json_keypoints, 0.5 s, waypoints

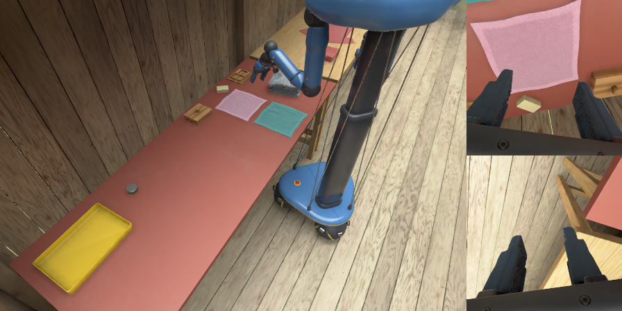R 377 -329 988, 15 -6 -99, 31 95 -1, 44. L 351 391 1049, 18 26 -95, -36 91 18, 70. Base. Camera -1140 914 2055, 67 -16 -73, -26 -96 -3
{"right": {"points": [358.9, -322.8, 1106.3, 366.9, -360.0, 988.0, 386.5, -298.9, 987.5]}, "left": {"points": [329.4, 359.0, 1162.5, 334.6, 431.7, 1057.1, 367.3, 349.4, 1040.5]}, "base": [0.0, 0.0, 0.000]}

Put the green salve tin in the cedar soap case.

{"right": {"points": [358.5, -323.1, 1106.1, 367.4, -359.5, 987.7, 387.1, -298.5, 987.8]}, "left": {"points": [337.8, 467.5, 1204.7, 332.0, 535.9, 1095.8, 385.6, 460.4, 1085.4]}, "base": [0.2, -0.2, 0.000]}
